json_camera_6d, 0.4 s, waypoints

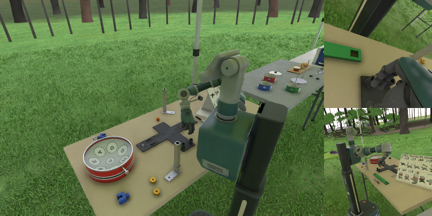R 168 137 1200, 3 86 51, 15 50 -85, 26, tips 15 24 124, 23 64 126, 6 67 125, -10 40 66, -21 39 60. Base. Camera 822, -1 -85 -52
{"arm": {"position": [0.168, 0.137, 1.200], "rotation": [0.988, -0.101, 0.119, 0.154, 0.502, -0.851], "gripper": 0.026, "thumb": [0.015, 0.024, 0.124], "index": [0.023, 0.064, 0.126], "middle": [0.006, 0.067, 0.125], "ring": [-0.010, 0.040, 0.066], "little": [-0.021, 0.039, 0.060]}, "base": [0.000, 0.000, 0.000]}

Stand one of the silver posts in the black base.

{"arm": {"position": [0.168, 0.137, 1.199], "rotation": [0.988, -0.103, 0.118, 0.154, 0.502, -0.851], "gripper": 0.013, "thumb": [0.015, 0.030, 0.124], "index": [0.023, 0.055, 0.126], "middle": [0.006, 0.059, 0.125], "ring": [-0.010, 0.040, 0.066], "little": [-0.021, 0.039, 0.060]}, "base": [0.000, 0.000, 0.000]}
